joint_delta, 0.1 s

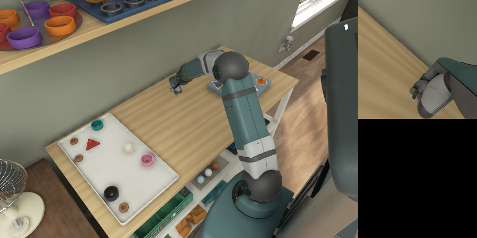R joints 28 38 92 11 -11, 636 -303 100, -2 -11 -99, 94 -34 2, 0, tips 21 44 80, 18 48 125, 6 44 75. Torso joints 619. Base. Camera 16 422 898, 45 -53 -72, -78 -63 -2

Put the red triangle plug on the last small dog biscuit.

R448492519489483500t501500500i500500501m500500500 B500500500
